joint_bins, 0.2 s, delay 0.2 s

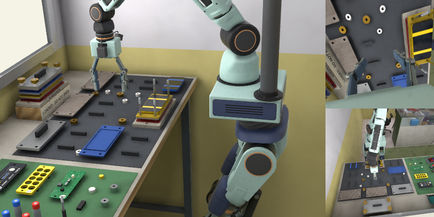R joints -28 34 -36 106 26 49 -112, 505 -1 98, -1 0 -100, -100 -2 1, 95. Torso joints 393. Base. Camera -194 1584 776, 27 -87 -41, -96 -28 -5

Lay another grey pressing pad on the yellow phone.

137 153 129 89 135 144 131 175 128 128 128 128
